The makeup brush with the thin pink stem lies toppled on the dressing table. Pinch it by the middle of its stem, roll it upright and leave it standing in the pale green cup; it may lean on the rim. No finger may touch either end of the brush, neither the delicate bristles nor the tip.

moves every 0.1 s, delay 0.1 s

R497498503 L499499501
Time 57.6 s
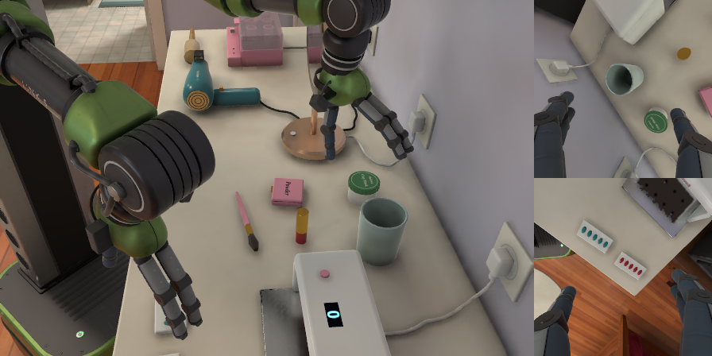C540 R467619342500600500575500434126t500425646i512574647m488574647e417532382 L545619412536588468434548558126t500575645i512426647m488426647e471562477

hold
hold
hold
R496497502
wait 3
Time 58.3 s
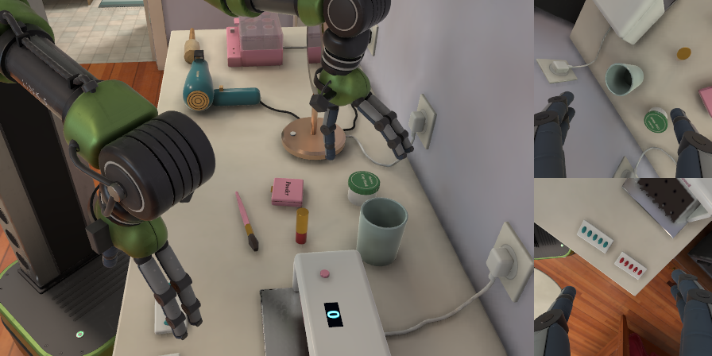C540 R466619342500600500575500434126t500425646i512574647m488574647e417531382 L545619412536588468434548558126t500575645i512426647m488426647e471562477

hold
R497498503 L497500500t500499500i500501500m500501500
L490505500500496501500t500491500i500509500m500509500
L481511500500492503500t500488500i500512500m500512500
L472518500499487506500t500489500i500511500m500511500
Re499503501 L466523501499483508500t500489500i500511500m500511500
L462525501499481510500t500489500i500511500m500511500
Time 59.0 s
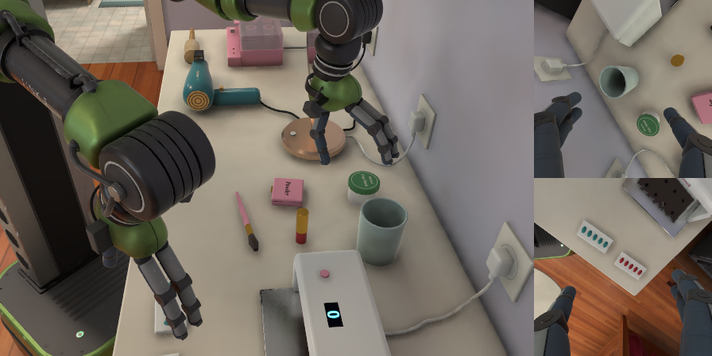C540 R467619342500600500575500434126t500425646i512574647m488574647e417531382 L539623412535589471427545551108t500563646i512438647m488438647e468565478

L461526503499479511500t500489500i500511500m500511500
L461524504500478512500t500489500i500511500m500511500
L461522506500478512500t500489498i500511497m500511497
L460519506501478513500t500489494i500511493m500511493
L460518507502478513500t500488489i500512488m500512488
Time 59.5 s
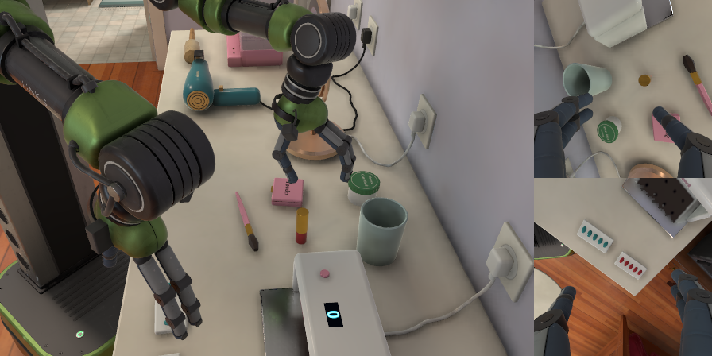C540 R467619342500600500575500434126t500425646i512574647m488574647e417532382 L522634414527595482408531524070t500545644i512457644m488457644e462570481

L459516507503479513500t500487485i500513486m500513486
L459515508503479513500t500489489i500511490m500511490
L458513508504479513500t500489494i500511495m500511495
L459511508505479514500t500490498i500510499m500510499
L461509508505481513500t500494499i500506499m500506499
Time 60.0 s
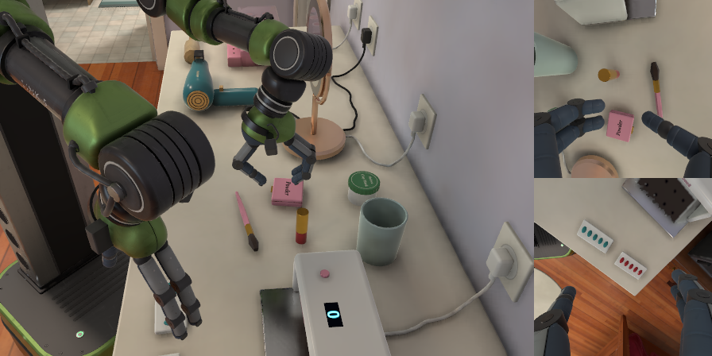C540 R467619342500600500575500434126t500425646i512574647m488574647e417532382 L506640417513599493401513496036t500527630i512474631m488474631e456574484

L466508507504484512500t500494499i500506499m500506499
L472506506503487509500t500496498i500503499m500503499
L478504505503490507500t500490495i500507497m500507497
L486502503t500497499i500502499m500502499
L492501502501497503500t500493497i500506498m500506498
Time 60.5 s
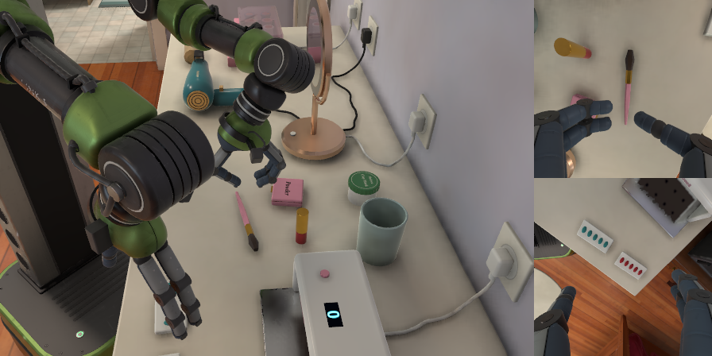C540 R466619342500600500575500434126t500425646i512574647m488574647e417531382 L495643419502600500402502479020t500519627i512481629m488481629e453576487

Lt500503503i500498502m500498502
hold
hold
hold
hold
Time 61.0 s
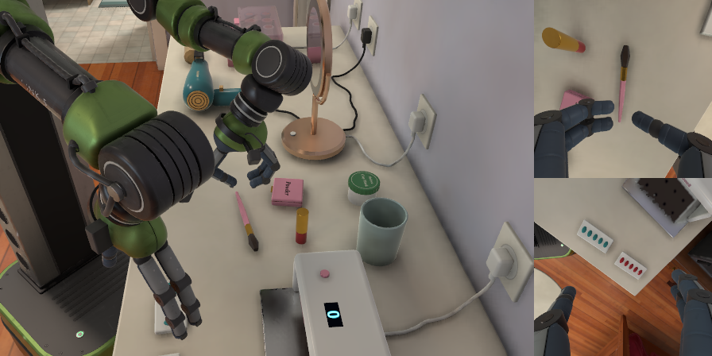C540 R466619342500600500575500434126t500425646i512574647m488574647e417531382 L494643419500600500403500477023t500520629i512480631m488480631e453576487

Lt500501500
L499499502
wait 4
R497500502e499502500 L499501500
R497507502e500509500 L499507500e502507498
R497516503e500518500 L499517500e502516498
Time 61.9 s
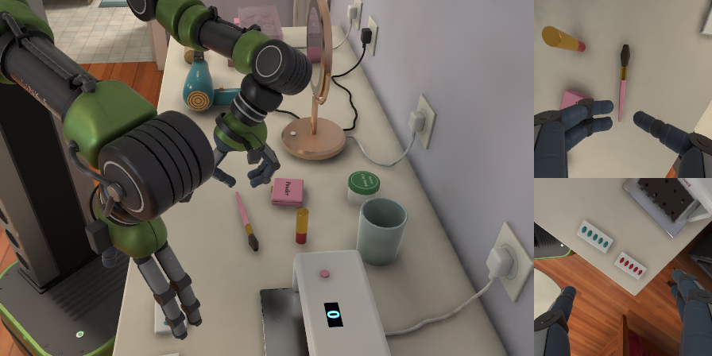C540 R466620342500600500575500434126t500425646i512574647m488574647e417532382 L494644420500600500403500477024t500521629i512480631m488480631e453577487

R497525503e501521499 L500526501e502523498
R498530502e502524499 L500531501e502527498
R498530502e501526499 L500531501e502528499
R498525502e499532500 L499527501e501529499
R497517502e499525501 L499518501e501521499
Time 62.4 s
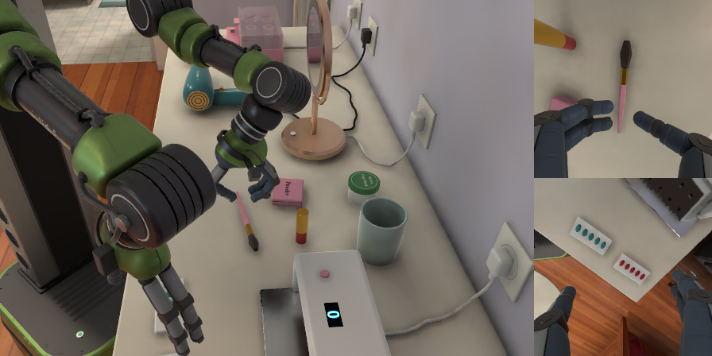C540 R466631342500600500575500434126t500425646i512574647m488574647e417543382 L494654420500600500403500477024t500521629i512480631m488480631e453588487

R497508502
hold
hold
hold
hold
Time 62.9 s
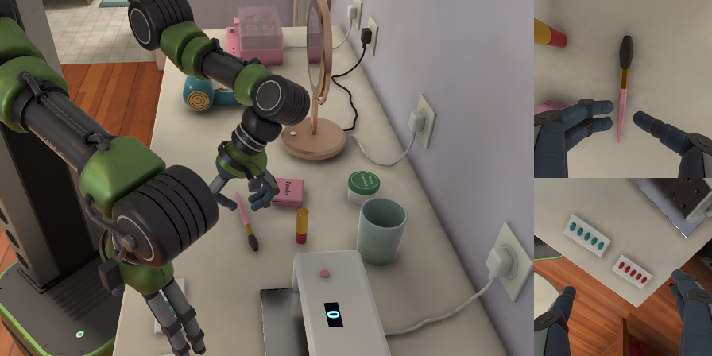C540 R466634342500600500575500434126t500425646i512574647m488574647e417546382 L494658420500600500403500477024t500521629i512480631m488480631e453591487

hold
L500502501500499500500
L500504502
L500506502500499499500
L500507501
L499507501
L499506501
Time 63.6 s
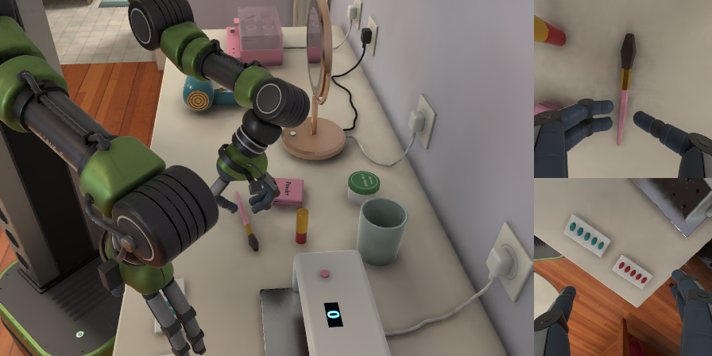C540 R466634342500600500575500434126t500425646i512574647m488574647e417546382 L494660420500600500403500476024t500521629i512480631m488480631e453591487

L500506501
L500507501
L500507501
L499507501
L499507501
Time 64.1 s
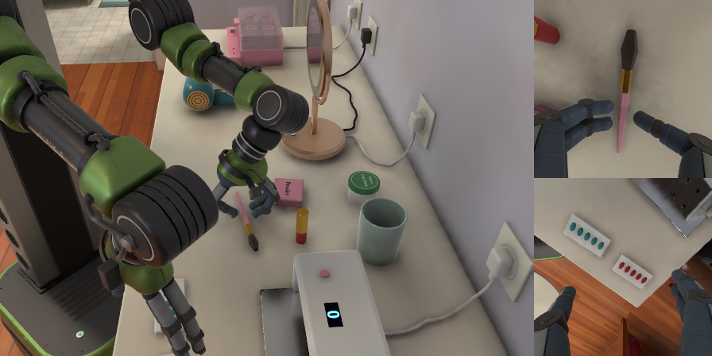C540 R466634342500600500575500434126t500425646i512574647m488574647e417546382 L494663420501600500403501476024t500521629i512480631m488480631e453591487

L499507501
L499507500
L499506500
L499499501
hold
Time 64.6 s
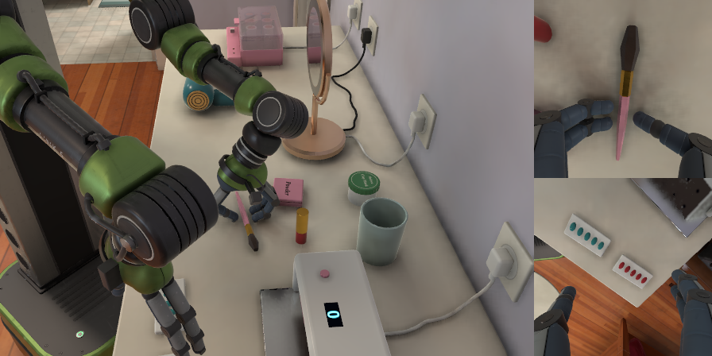C540 R466634342500600500575500434126t500425646i512574647m488574647e417546382 L494665420501600500403501476023t500520628i512480631m488480631e453591487

hold
Lt500501501
hold
hold
Lt500499501i500502500m500502500
Lt500495500i500505500m500505500
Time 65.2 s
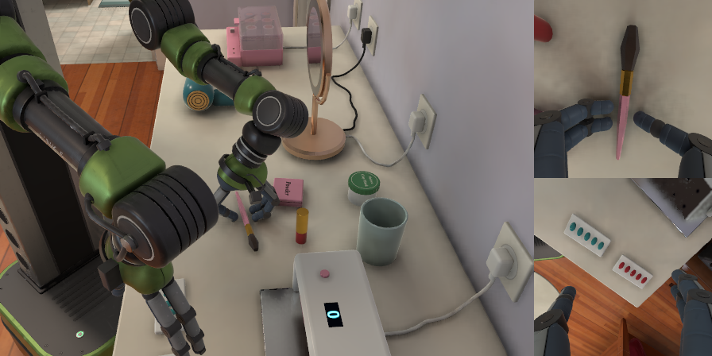C540 R466634342500600500575500434126t500425646i512574647m488574647e417546382 L494665420501600500403501476024t500521630i512481631m488481631e453591487

hold
Lt500495500i500505500m500505500
Lt500495500i500505500m500505500
Lt500495500i500505500m500505500
Lt500495500i500505500m500505500
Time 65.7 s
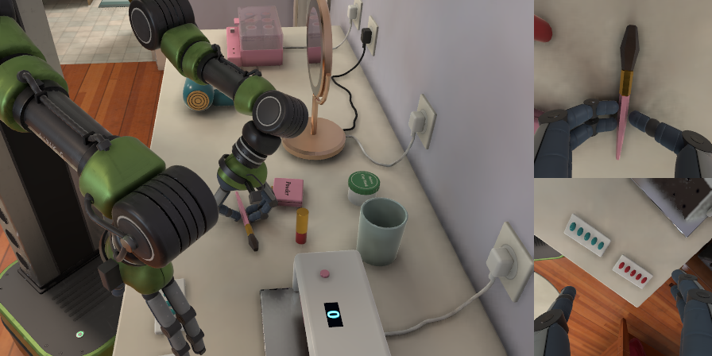C540 R466634342500600500575500434126t500425646i512574647m488574647e417546382 L494665420501600500403501476008t500513630i512488631m488488631e453591487

Lt500495500i500505500m500505500
Lt500499499i500501499m500501499
Lt500497497i500502498m500502498
hold
Lt500496497i500504498m500503498
Lt500496499
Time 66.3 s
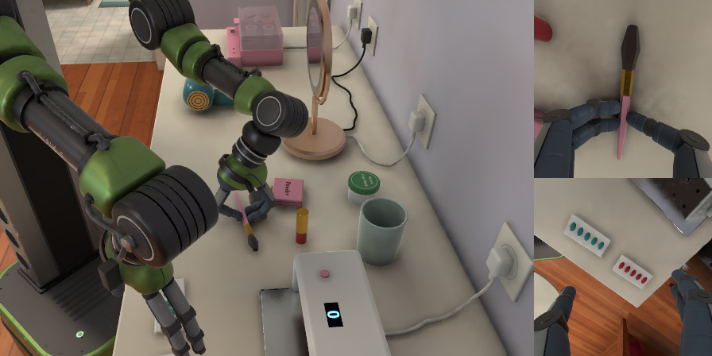C540 R466634342500600500575500434126t500425646i512574647m488574647e417546382 L494665420501600500403501476006t500512629i512489631m488489630e453591487

L500496500498499499500t500497499
L500492499497498498500
L502484499494497496500
L503475498490495493500
L507466496487494490500
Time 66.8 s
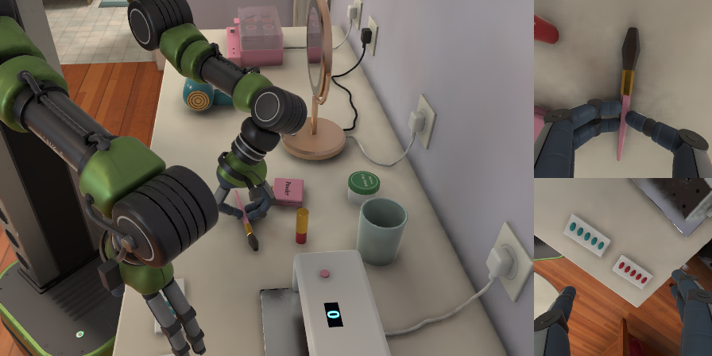C540 R466634342500600500575500434126t500425646i512574647m488574647e417546382 L495661419504600495404503473004t500511629i512490630m488490630e451593490

L511460494484492488500
L517458491482491487500
L521458489482491486500
L526459487481491485500
L529460486481491485500
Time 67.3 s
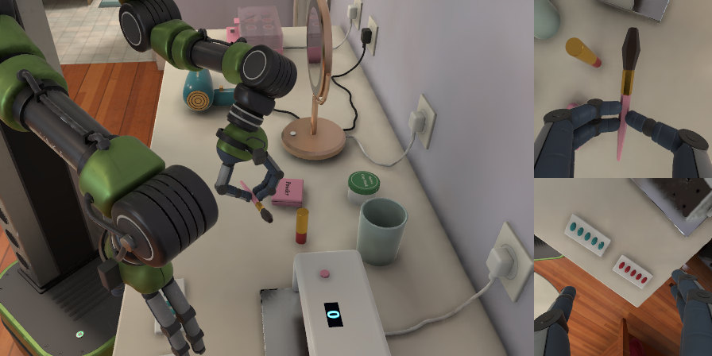C540 R466634342500600500575500434126t500425646i512574647m488574647e417545381 L501646415521594475408511462004t500511629i512490630m488490630e444597498

L532461486481491485500
L534462485481491485500
L536464484481491485500
L538466484481490485500
L539468483481490485500
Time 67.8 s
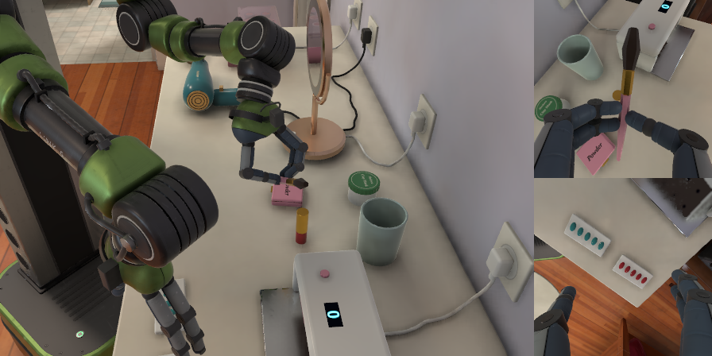C540 R466634342500600500575500434126t500425646i512574647m488574647e417545381 L515631408543579456417516447004t500511629i512490630m488490630e443598501

L540470483481490485500
L542473483482490485500
L544476484482490485500
L546480483482490485500
L547485483482490484500
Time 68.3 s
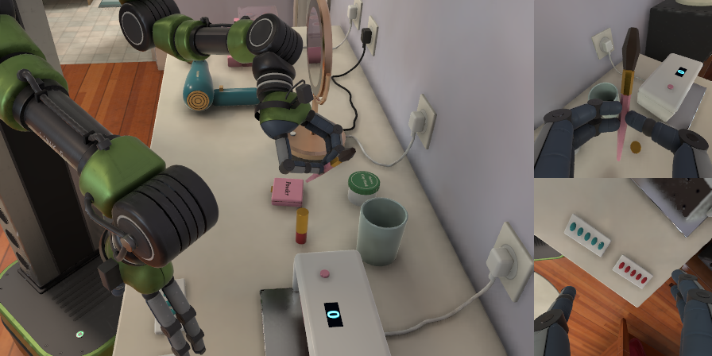C540 R466634342500600500575500434126t500425646i512574647m488574647e417545381 L535619400566552446430515430004t500511629i512490630m488490630e446597499

L545490485484489485500
L541496486486490487500
L535500489489491489500
L528503492491492491500
L519503496494494494500
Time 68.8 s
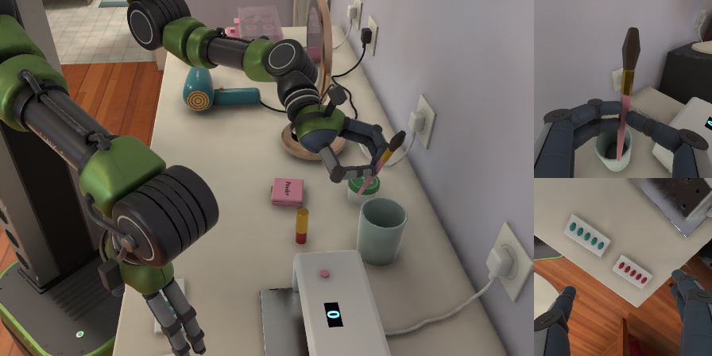C540 R466634342500600500575500434126t500425646i512574647m488574647e417545381 L551616394579531447441512420004t500511629i512490630m488490630e452594495

hold
hold
hold
hold
L499507500
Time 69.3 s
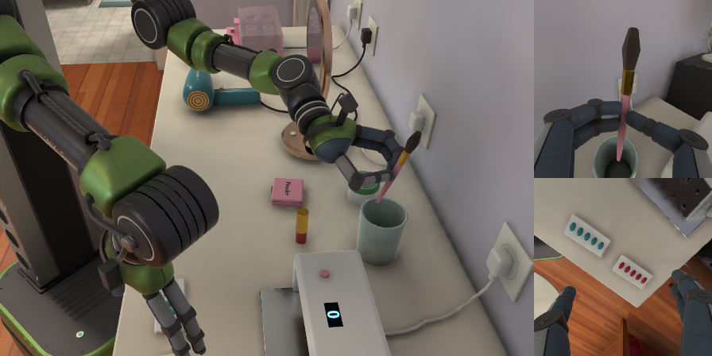C540 R466634342500600500575500434126t500425646i512574647m488574647e417545381 L555617393582526449445511417004t500511629i512490630m488490630e453593493

L500515500501500500500
L499525501
L499531501
L499534501
L499533501
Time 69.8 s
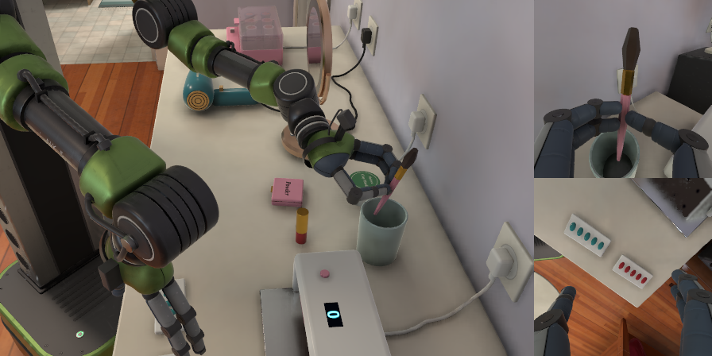C540 R466634342500600500575500434126t500425646i512574647m488574647e418545381 L555627393582526449445512417004t500511629i512490630m488490630e454593492

L499529501
L499525501
L499518501
L499513501
hold
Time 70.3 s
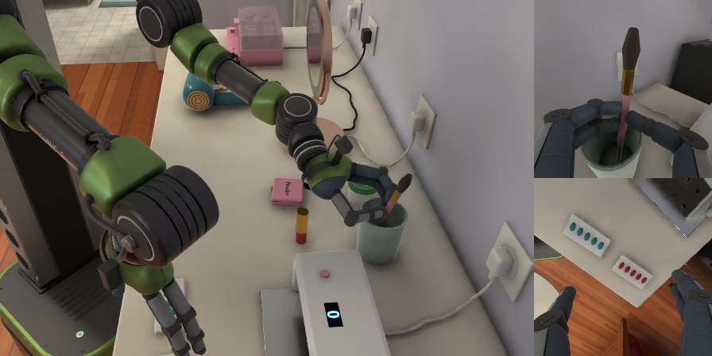C540 R467634342500600500575500434126t500425646i512574647m488574647e418545381 L555637393582526449445512417004t500511629i512490630m488490630e457591490

L499504501
hold
hold
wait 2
Lt500499500i500501500m500501500
Lt500500501i500501500m500501500
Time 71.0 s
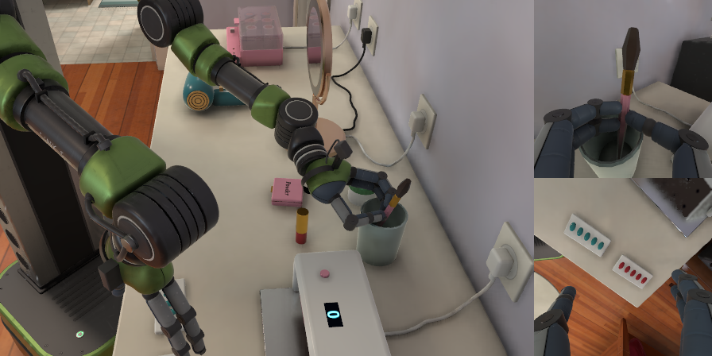C540 R466634342500600500575500434126t500425646i512574647m488574647e418545381 L555638393582526449445512417004t500511629i512490630m488490630e457591490

Lt500502500i500498500m500498500
Lt500503500i500497500m500497500
Lt500504499i500495499m500495499
Lt500505500i500494500m500495500
Lm500496500
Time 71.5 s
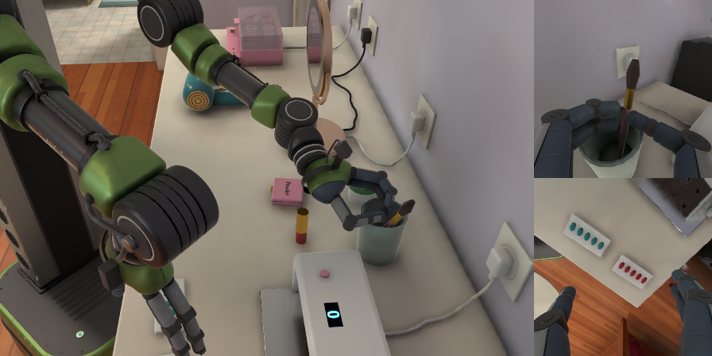C540 R466634342500600500575500434126t500425646i512574647m488574647e418545381 L555638393582526449445512417013t500515629i512486630m488486630e457591490

hold
hold
Lt500501500
L495495502t500509500i500492500m500491500
L490490506t500514500i500486500m500486500
L481483511t500513500
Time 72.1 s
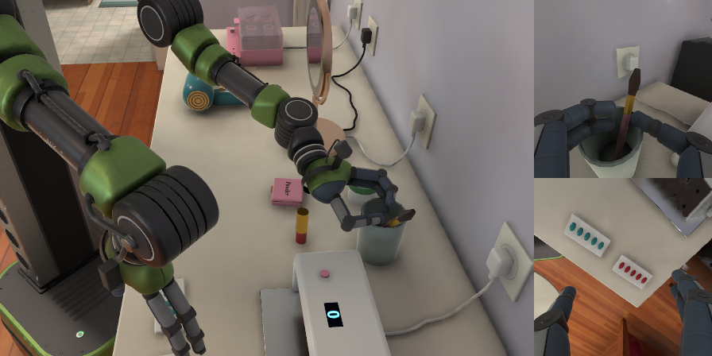C540 R467634342500600500575500434126t500425646i512574647m488574647e418545381 L554638393582526449445512417024t500522629i512480631m488480630e456592491

L473477516
L468472519m500496500
L467470520
L470472519
L474476517
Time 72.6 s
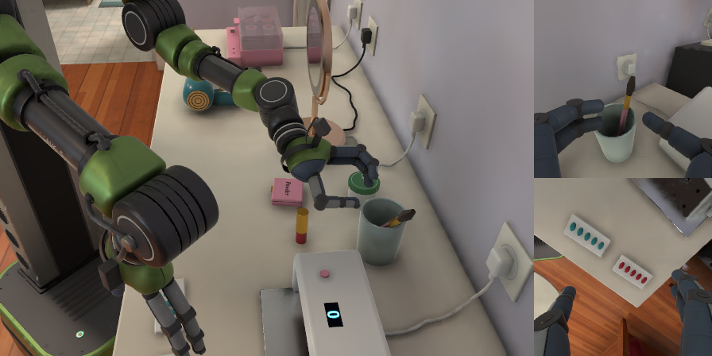C540 R466634342500600500575500434126t500425646i512574647m488574647e418545381 L544628400582526449445512417046t500532629i512469631m488469630e443598502

L480482512
L488489508
hold
hold
hold
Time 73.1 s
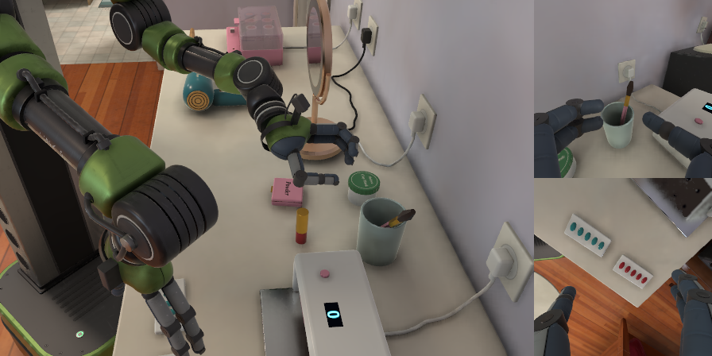C540 R466634342500600500575500434126t500425646i512574647m488574647e418545381 L538623404582526449445512417046t500532629i512469631m488469630e438600506

hold
hold
hold
hold
hold
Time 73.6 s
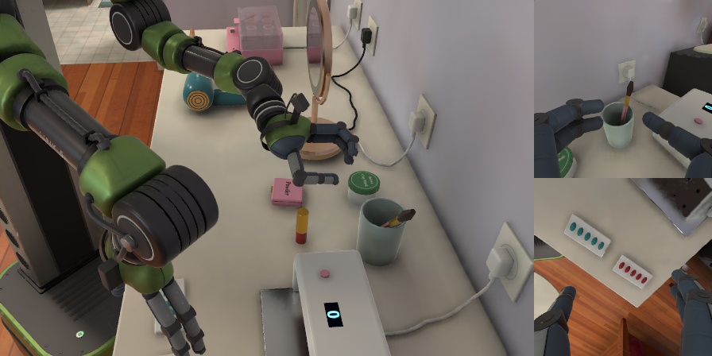C540 R466634342500600500575500434126t500425646i512574647m488574647e418545381 L538623404582526449445512417046t500532629i512469631m488469630e438600506

hold
L499499500
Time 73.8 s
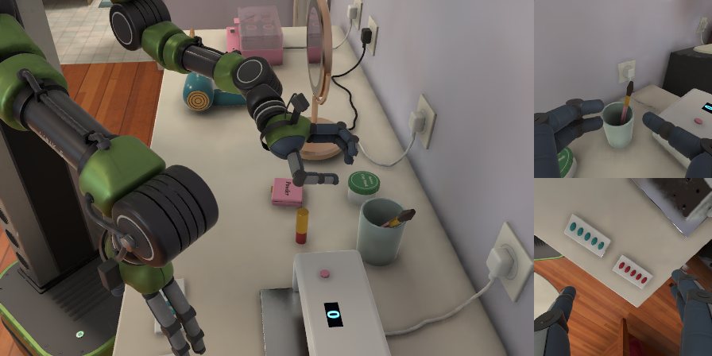C540 R466634342500600500575500434126t500425646i512574647m488574647e418545381 L538623404582526449445512417046t500532629i512469631m488469630e438600506

done
